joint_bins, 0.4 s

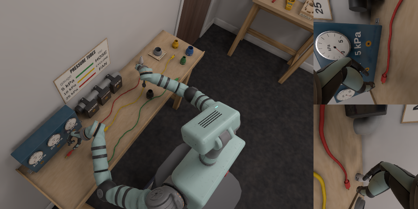R joints 53 32 -25 68 23 -87 29, 676 -352 68, 8 -70 -71, 99 11 0, 11, tips 13 23 105, 13 56 105, 5 36 63. L joints 48 27 -28 86 31 -122 57, 596 295 70, -8 69 -72, -99 -11 0, 11, tips 13 -23 105, 13 -56 105, 5 -36 63. Torso joints 261. Base. Camera 79 367 1214, 27 -43 -86, -76 -65 9

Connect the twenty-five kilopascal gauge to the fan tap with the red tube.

126 126 120 108 117 153 129 33 128 128 128 128 128 128 128 128 128 125 131 118 112 118 154 130 33 128 128 128 128 128 128 128 128 128 128 128 128 128
